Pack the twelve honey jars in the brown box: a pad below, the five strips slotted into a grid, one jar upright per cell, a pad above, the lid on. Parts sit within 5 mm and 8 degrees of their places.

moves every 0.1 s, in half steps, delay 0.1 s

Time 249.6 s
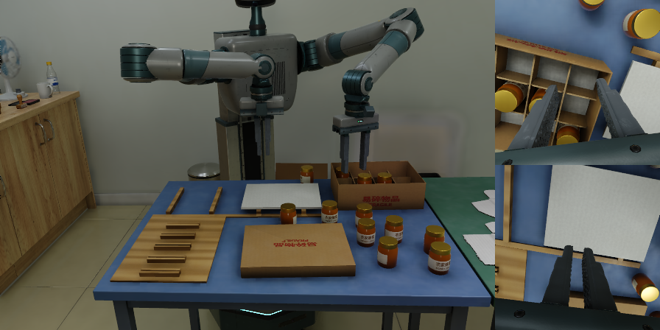C520 R508608562499600500600501494014e426532546 L577623550500600501403500474057e625524612

L502518361497548500500
L502526370497546500500
L501536381497542500500
L501544415497530500500
L501544449
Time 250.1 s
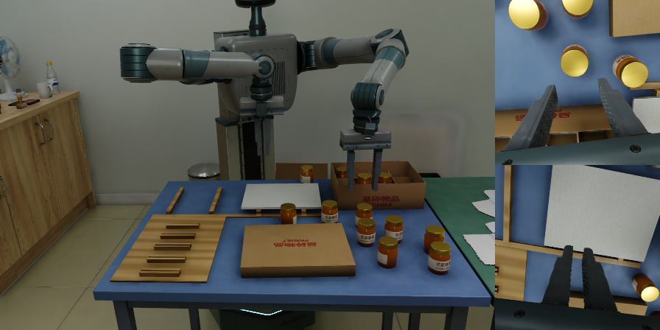C520 R508608562499600500600501494014e426532546 L577629524499600501400499504057e609539600

L503532479497508497500
hold
hold
hold
hold
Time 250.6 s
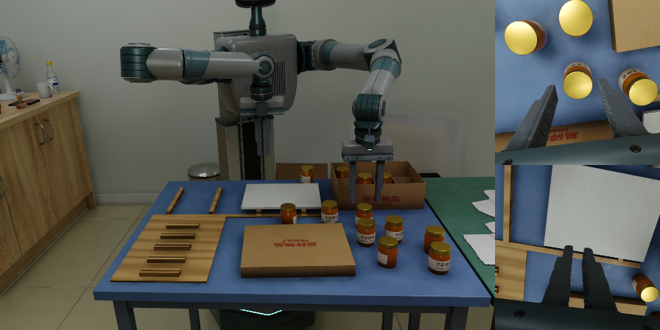C520 R508608562499600500600501494014e426532546 L577633521501600501400501507057e606543598

L500510503
L501522504
L501534504
L501534502
L501526502498500501500
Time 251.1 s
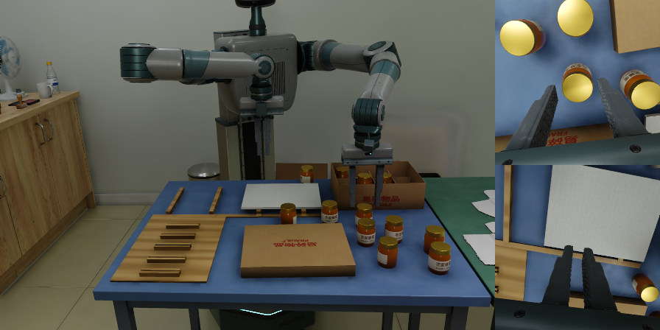C520 R508608562499600500600501494014e426532546 L577638521501600501400501507057e606546598

hold
hold
L501498504500500500473
hold
hold
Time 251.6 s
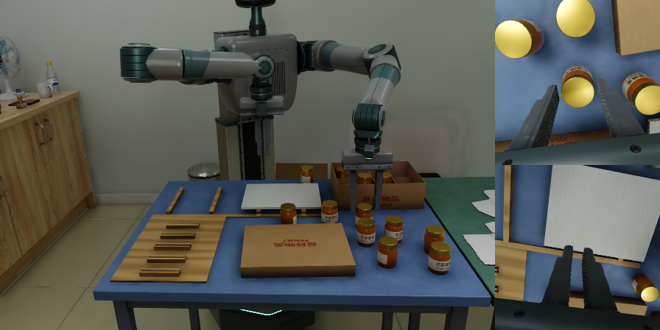C520 R508608562499600500600501494014e426532546 L577640521500600500400500507043e606547598

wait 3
L501484502
L501464502
L501430502
L501400504
L501376507
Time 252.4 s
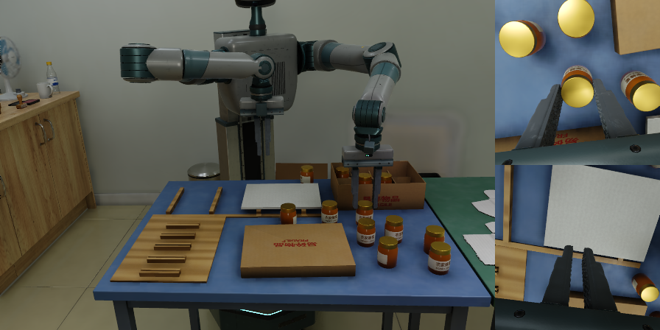C520 R508608562499600500600501494014e426532546 L577634521500600500400500507043e607542599

L504366517e510420515
L508380546e536416530
L515404576e561416547
L524444608
L530476627
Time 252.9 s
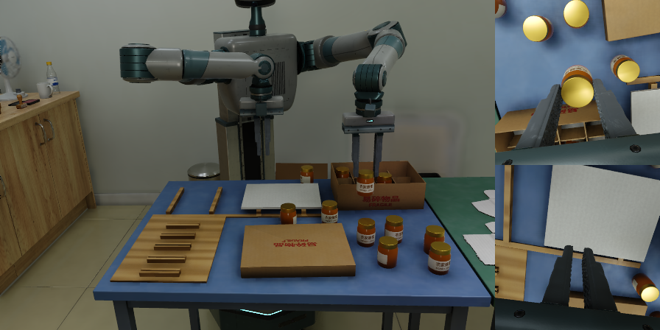C520 R508608562499600500600501494014e426532546 L579612528501600500400501507043e616525606

L530498637
L530508640
L529512641
L530512643
L528512644
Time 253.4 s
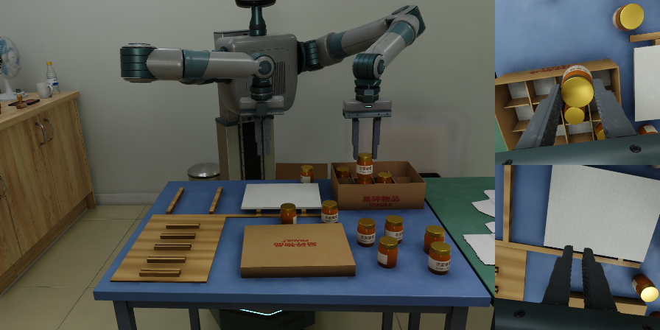C520 R508608562499600500600501494014e426532546 L584611554501600500400501507043e634518621

L530512643e570484579
L529512638e565486579
L527510630e559492576
L521508605e548498562
L515506579e533500545
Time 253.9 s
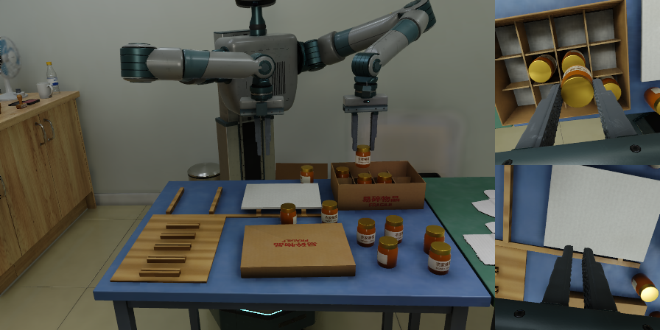C520 R508608562499600500600501494014e426532546 L590614580500600500400500507043e648515637

L508504546
L502502524
hold
hold
hold
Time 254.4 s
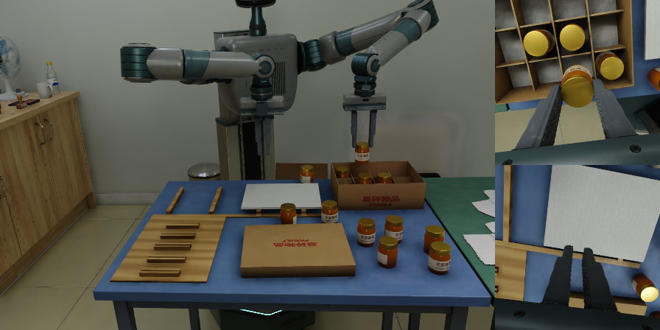C520 R508608562499600500600501494014e426532546 L591615588500600501400500507043e650515641

L500508503
L500522503
L500550503
L500574500
L500592500e498556470
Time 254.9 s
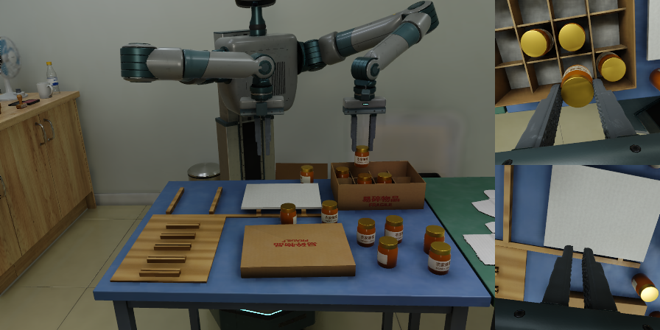C520 R508608562499600500600501494014e426532546 L591621588500600501400500507043e650519639

L500596500e498558470
L500580503e498548476
L500556503
L500530503
hold
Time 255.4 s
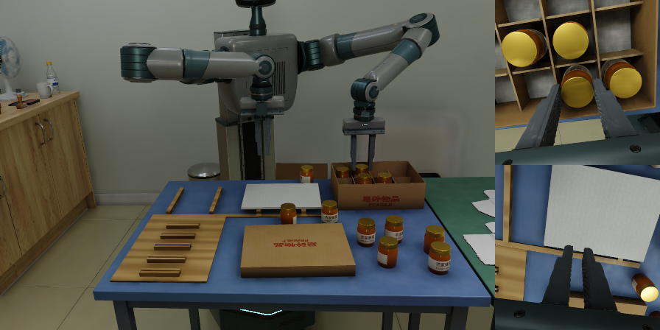C520 R508608562499600500600501494014e426532546 L592636588500600501400500507043e650528634

L500502503
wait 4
L498500501
hold
hold
L498500501500500500510
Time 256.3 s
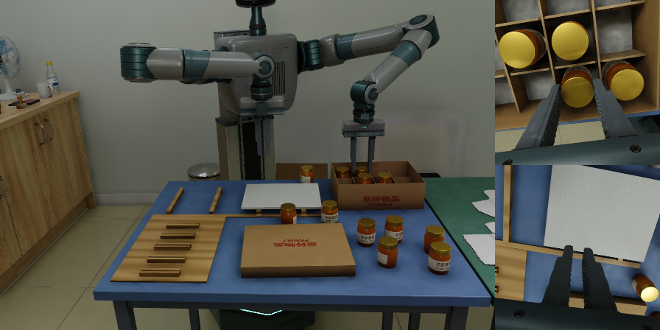C520 R508608562499600500600501494014e426532546 L591637588500600500400500507043e650528634

L500500503500500500504
L500498503
L500484503
L497462503
L493428504
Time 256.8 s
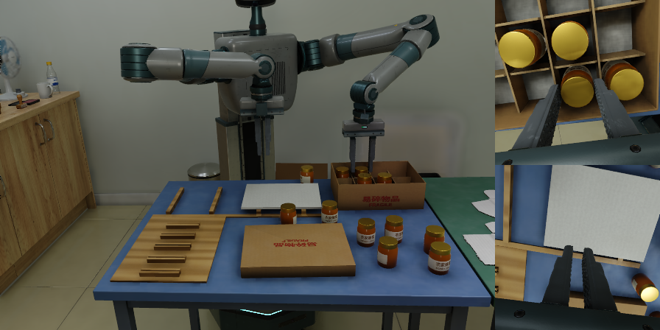C520 R508608562499600500600501494014e426532546 L591635588500600501400500507047e650527634

L481404508498504501503
L447414521500510500500e479444497
L411444537500516500503e460456468
L383480547500520500500e437474438
L368504552500522500503e425490422
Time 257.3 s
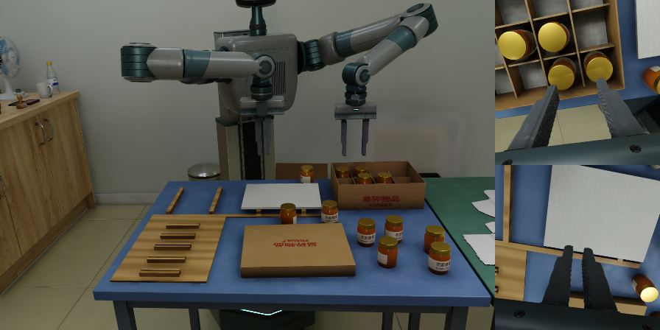C520 R508608562499600500600501494014e426532546 L580622592500600500401501514053e645518633

L364518553501522502500e419502414
L364524553501522502500
L368532552501522502500
L380540547500520500500
L412548538500516500500
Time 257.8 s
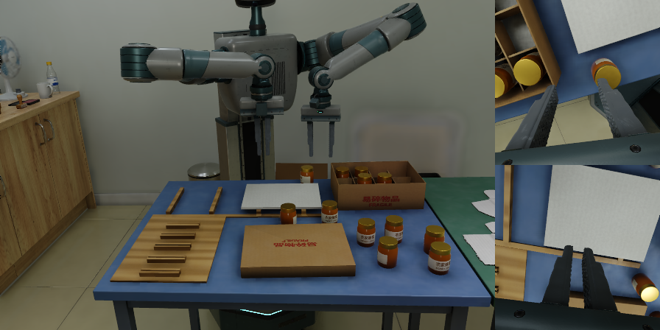C520 R508608562499600500600501494014e426532546 L554627602501600500404501529056e627519615

L447546524500510503503
L476534512500504503500
hold
L498506504
hold
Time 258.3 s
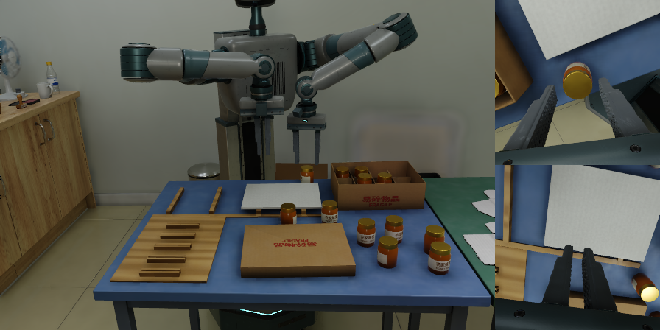C520 R508608562499600500600501494014e426532546 L547633604500600500405500532059e621525609

hold
hold
hold
hold
L503510503
L503522503e495514494
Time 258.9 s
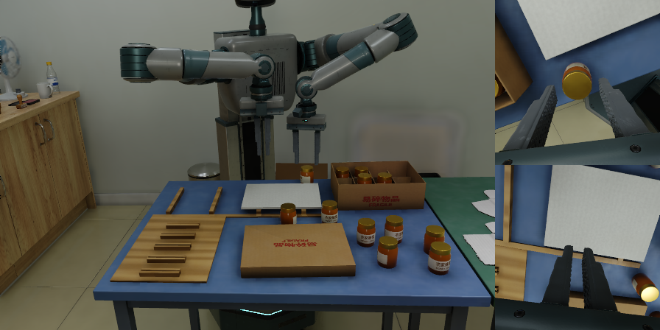C520 R508608562499600500600501494014e426532546 L547634604500600500405500532059e621525609

L501532504e495524491
L500534503
L500526503
L501514502
hold
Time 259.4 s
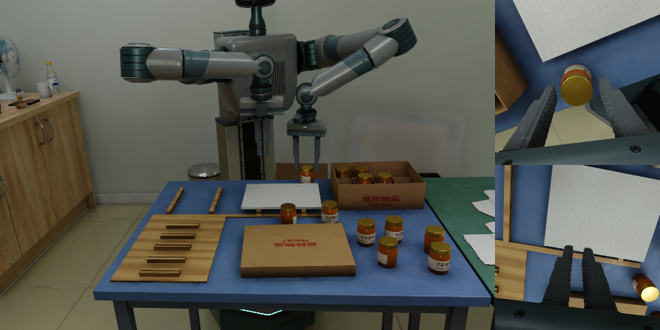C520 R508608562499600500600501494014e426532546 L547639605500600500405500532059e620530607

L501500502500500500471
hold
hold
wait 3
L501482502
L501462502
